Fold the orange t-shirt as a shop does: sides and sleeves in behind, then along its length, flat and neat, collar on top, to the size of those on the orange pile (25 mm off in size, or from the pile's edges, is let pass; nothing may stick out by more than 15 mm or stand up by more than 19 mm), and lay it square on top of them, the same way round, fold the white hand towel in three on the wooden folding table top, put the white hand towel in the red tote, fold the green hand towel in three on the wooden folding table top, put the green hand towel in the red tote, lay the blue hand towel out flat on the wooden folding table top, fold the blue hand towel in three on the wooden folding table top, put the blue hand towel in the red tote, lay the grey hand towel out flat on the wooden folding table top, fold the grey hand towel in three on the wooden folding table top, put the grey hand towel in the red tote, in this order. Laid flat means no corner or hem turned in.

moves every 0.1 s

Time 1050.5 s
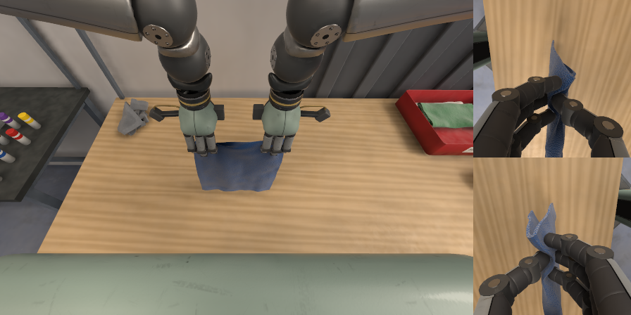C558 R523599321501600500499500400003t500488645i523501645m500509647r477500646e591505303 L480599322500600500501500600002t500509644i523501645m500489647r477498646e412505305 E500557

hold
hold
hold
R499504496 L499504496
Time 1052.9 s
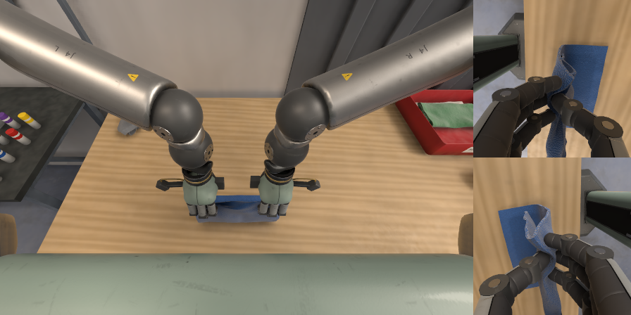C558 R522628290500599486499486401003t500488645i523501645m500509647r477500646e587524314 L480628291499599486502514599002t500509644i523501645m500489647r477499646e416524315 E500557

R500514484498500500500 L499514484498500500500
R500513484497500500500 L499513485497500500500
R500512485497500500500 L500512486497500500500
R500511488498500501500 L500511487497500500500e505508503
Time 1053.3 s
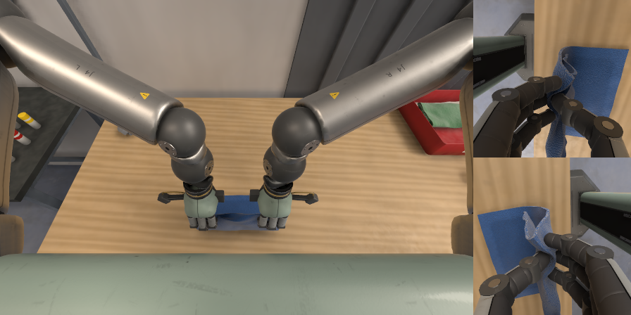C558 R522634284500598482499482402003t500488645i523501645m500509648r477500646e585530316 L480634285499598482502518598002t500509644i523501645m500489647r477499646e418530317 E500557

R500509490498500501500 L500509489e503506503
R501504493 L500504494
R500501497 L499501497
hold
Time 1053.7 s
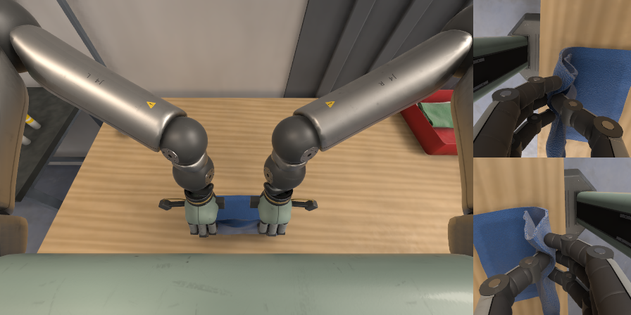C558 R522637281499598480499480402003t500488645i523501645m500509648r477500646e584533317 L479637282499598481502519598002t500509644i523501645m500489647r477499646e419531318 E500557

hold
hold
hold
hold
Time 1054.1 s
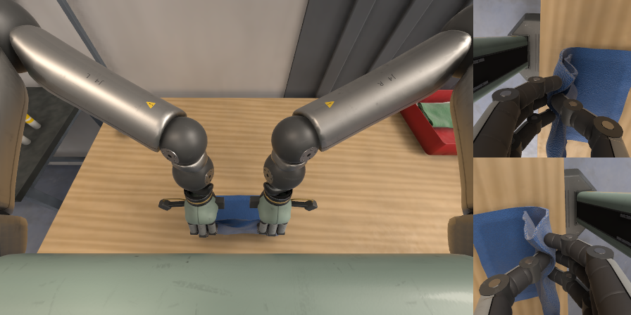C558 R522637281499598480499480402003t500488645i523501645m500509648r477500646e584533317 L479637282499598481502519598002t500509644i523501645m500489647r477499646e419531318 E500557

hold
hold
hold
hold
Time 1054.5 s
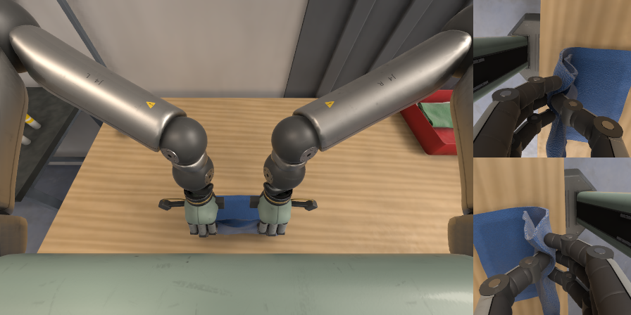C558 R522637281499598480499480402003t500488645i523501645m500509648r477500646e585533317 L479637282499598481502519598002t500509644i523501645m500489647r477499646e419531318 E500557

hold
hold
R500501496498500499500 L499501495498499500500
R499504493497500499500 L499503492496499500500
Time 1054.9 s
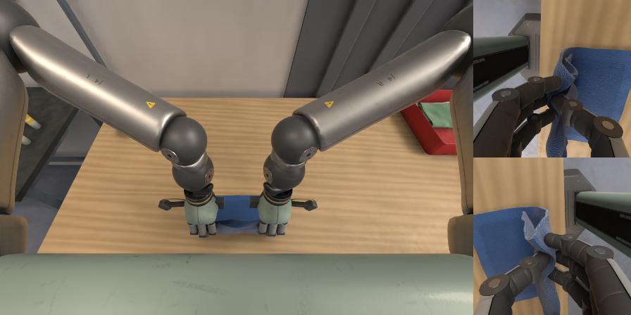C558 R522637281500598479499479402003t500488645i523501645m500509648r477500646e584533317 L479637282500598479501521598002t500509644i523501645m500489647r477499646e419532318 E500557

R499506492496500500500 L499506492495500500500
R500507494495500500500e499506500 L499507494495500500500
R500507498498501500500 L499507497
R500507502502501500500 L499507502501500500500
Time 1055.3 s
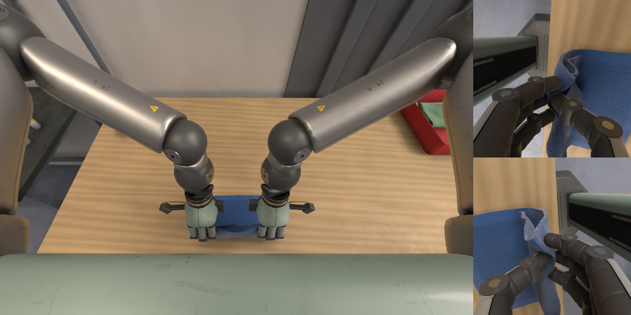C558 R522640279500596473499473404003t500489645i523501645m500509648r477500646e583536317 L479640279500596473501527596002t500509644i523501645m500489647r477499646e418535319 E500557

R500506506503500500500 L500506507503500500500
R501505511503500500500 L500505510503500500500
R501504513503500500500 L500504513503500500500
R500504514503500500500 L500504514503500500500
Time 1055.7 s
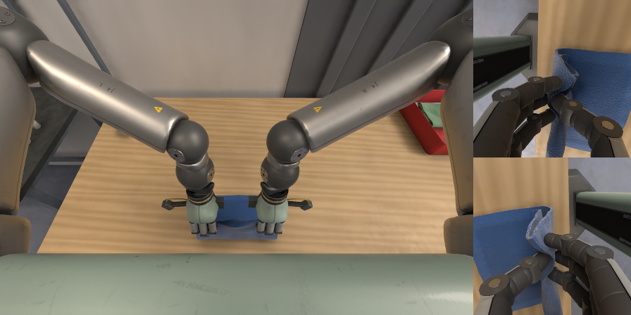C558 R522642283500597477498477403003t500489645i523501645m500509648r477500646e583537318 L479642283500597477501523597002t500509644i523501645m500489647r477499646e418536319 E500557

R500505514 L500505514
R500506513 L499506513
R500507513 L499507512
R500508513499500500500 L499508512499500500500
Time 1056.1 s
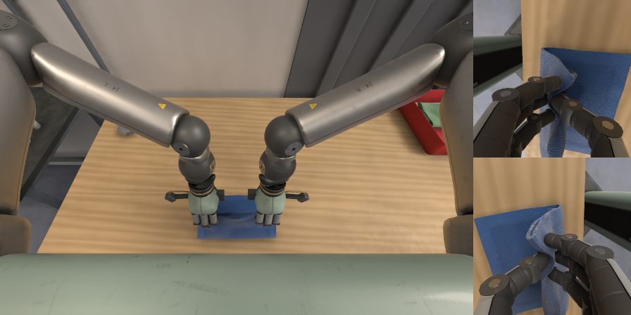C558 R522646290500598479498479402003t500488645i523501645m500509648r477500646e584538318 L479646290500598479501521598002t500509644i523501645m500489647r477499646e417538319 E500557

R500508512498500500500 L499509512
R500509511 L499509512499499500500
R500509511499500500500 L499509512499499500500e500502501
R499509512499500500500 L499509512498500500500
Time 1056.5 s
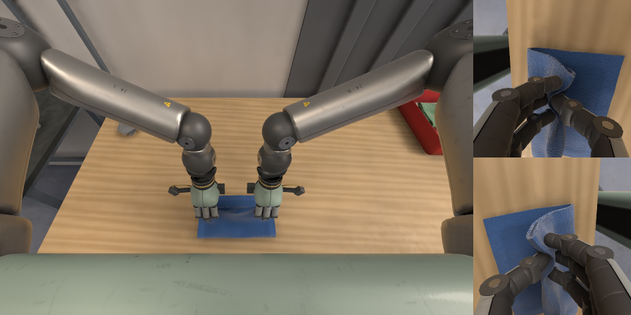C558 R522650295500597476499476403003t500489645i523501645m500509648r477500646e584541318 L479650296500597476501524597002t500509644i523501645m500489647r477499646e417540319 E500557

R499509512499500500500 L499509512
R500509512498500499500 L499509511499500500500
R500509512 L499509511499500500500
R500510511499500500500 L499510511498500500500
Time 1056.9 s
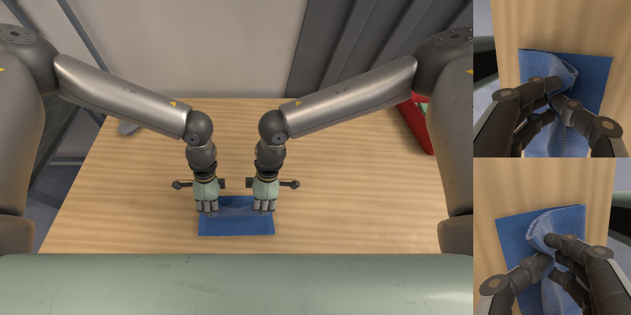C558 R521655301501597474499474403003t500489645i523501645m500509648r477500646e582544319 L478655301500597474501526597002t500509644i523501645m500489647r477499646e418543319 E500557

R500510510498500500500 L499511511498500500500
R500511511498501500500 L500511510498500500500
R500512510498501500500 L500511509497500500500
R501512509497500500500 L500512509497500500500
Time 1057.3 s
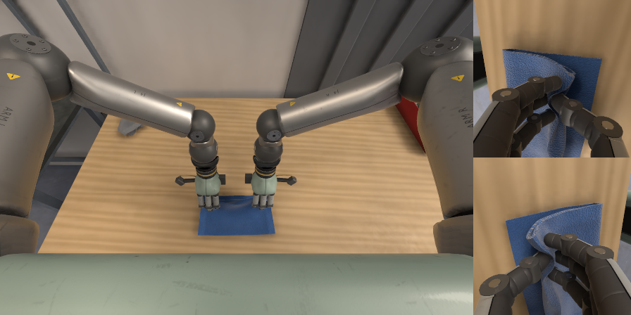C558 R521660306500596471498471404003t500489645i523501645m500509648r477500646e581547319 L478660306500595470501530595002t500508644i523501645m500489647r477499646e419546320 E500557

R501511509497500500500 L500512509498500500500
R501511508497500501500 L499511508498500500500
R500509507 L499509507498500500500
R500507505499500500500 L500507506498500500500
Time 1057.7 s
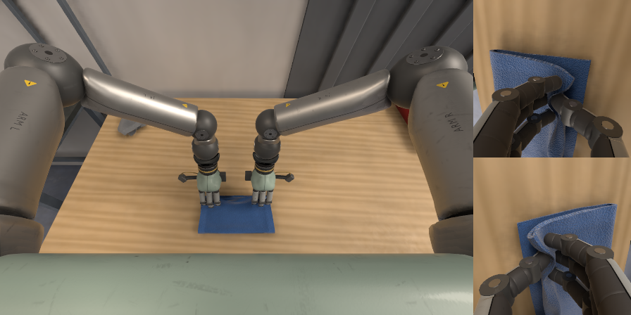C558 R521664309500594466498466406003t500489645i523501645m500509648r477500646e579551319 L478664309500594466501534594002t500508644i523501645m500489647r477498646e422550320 E500557

R501504502 L500504502
R501501500
hold
hold
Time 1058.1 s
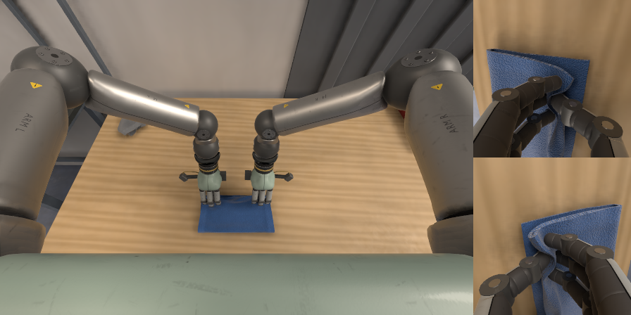C558 R521666310500594466498466406003t500489645i523501645m500509648r477500646e578552320 L478666311500594465501535594002t500508644i523501645m500489647r477498646e422551321 E500557

R500498500501500500500r500497499 L500498501502499501500m500508497
R500496501502500500500t500502498i500507501m500500498r500506500 L500497502503499501500t500501499i500492502m500501499r500495500
R500495501503500500500t500486500i500518502m500515500r500516501 L500496502503500500500t500517502i500479503m500486500r500484501
R500495501503500500500t500475500i500531502m500523499r500528501 L500495502504501500500t500528501i500468502m500479499r500473500
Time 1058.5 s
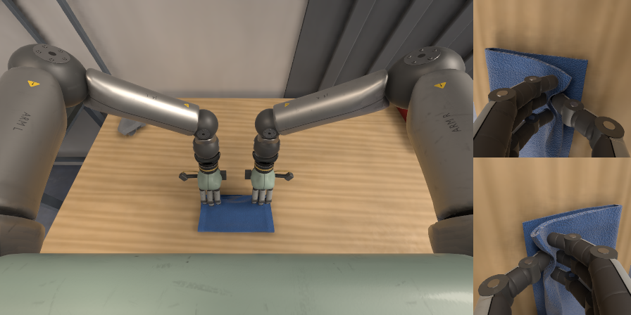C558 R521665311500595468499468405009t500487644i523507646m500513647r477506646e579551319 L478665312499595468501532595008t500512644i523493646m500486647r477493647e422550320 E500557

R499494502503500500500t500475501i500524501m500521500e499493501 L501494503504500500500t500526501i500475501
R500494503504500500500i500519500m500515499r500519500e500492501 L501494503504500500500i500481500m500486500r500481500
R500494504504500500500t500492500r500512500 L500494504504500500500r500488500
R500494504504500500500 L500493504504500500500m500496500
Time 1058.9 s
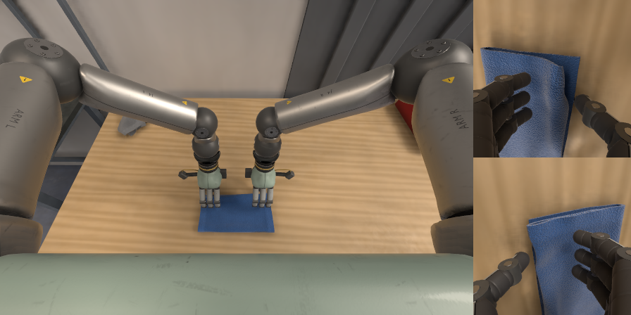C558 R522663313500596473499473404053t500464645i523533647m500534647r477532647e579548319 L478663314499597474501526597052t500536645i523466647m500466647r477468647e421548320 E500557

R500492504506500500500 L500492504506500500500
R500490505507500500500r500502499 L500490505507500500500
R499487505507500500500 L500488505507500500500
R499485504507500500500 L500485503507500500500
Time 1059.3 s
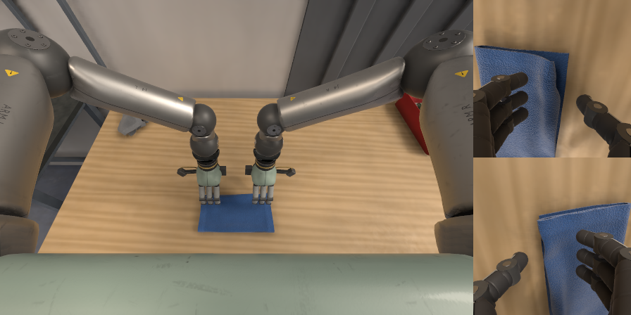C558 R521659315500598482499482402056t500463645i523535647m500536646r477535646e581544319 L478659316499599483501517599055t500537645i523464647m500464647r477465647e420544320 E500557

R500482503507500500500 L500482502507500500500e497483498
R501480501507500500500 L500480501507500500500
R500478498507500500500 L500478499507500500500
R500477496507500500500 L500477497507500500500
